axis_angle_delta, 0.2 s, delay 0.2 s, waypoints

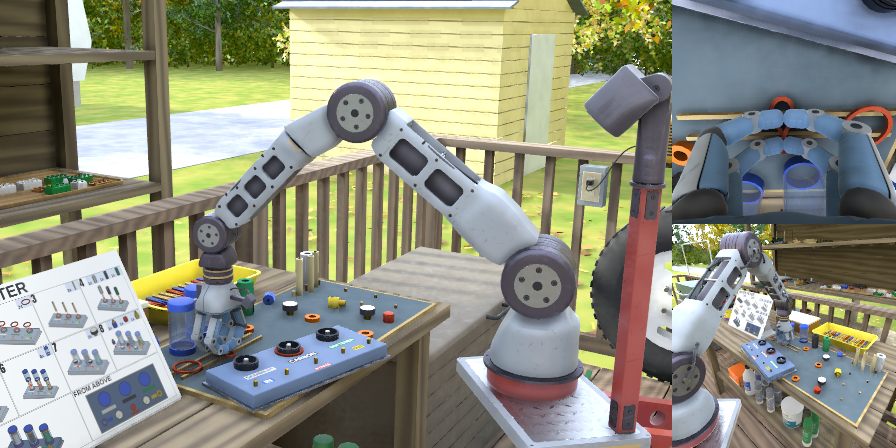R 855 -280 22, 0 0 -100, 68 74 0, 0, tips 18 -7 129, 18 8 128, -18 6 134, -18 -7 134. Base. Camera 914 1265 670, -18 -95 -24, -98 18 1

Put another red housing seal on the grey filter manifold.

position: 0.0 0.1 0.0; rotation: -0.72 -0.64 -0.28 0.1; gripper: 1.3; thumb: 0.0 -1.1 0.3; index: 0.0 1.1 0.3; middle: 0.0 0.6 -0.2; ring: 0.0 -0.5 -0.2
base: 0.0 0.0 0.0
